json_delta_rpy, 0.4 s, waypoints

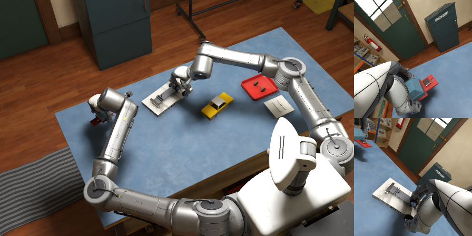R 750 2 100, -1 -1 -100, 97 26 -1, 51, tips 13 17 134, 26 84 135, 7 84 135, -11 47 60. L 771 348 103, 0 0 -100, -95 -30 0, 46, tips 13 -18 134, 26 -81 136, 6 -81 136, -12 -46 60. Base. Camera -300 551 1477, 53 -27 -80, -45 -89 0

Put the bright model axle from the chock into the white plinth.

{"right": {"position": {"x": 42.8, "y": 73.1, "z": -12.4}, "rotation": {"roll": 0.3, "pitch": -1.1, "yaw": 2.4}, "grip": 0.35, "thumb": {"thumb_x": 1.1, "thumb_y": 18.4, "thumb_z": -3.1}, "index": {"index_x": -0.7, "index_y": -8.0, "index_z": -1.0}, "middle": {"middle_x": -0.7, "middle_y": -9.3, "middle_z": -2.0}, "ring": {"ring_x": 0.0, "ring_y": 0.1, "ring_z": 0.0}}, "left": {"position": {"x": 0.0, "y": 0.1, "z": 0.1}, "grip": 0.30, "thumb": {"thumb_x": 4.0, "thumb_y": -15.0, "thumb_z": -2.0}, "index": {"index_x": -0.5, "index_y": 5.6, "index_z": -1.4}, "middle": {"middle_x": 0.3, "middle_y": 8.7, "middle_z": -2.4}}, "base": {"forward": -0.1, "left": 0.1, "turn_left": 0.0}}
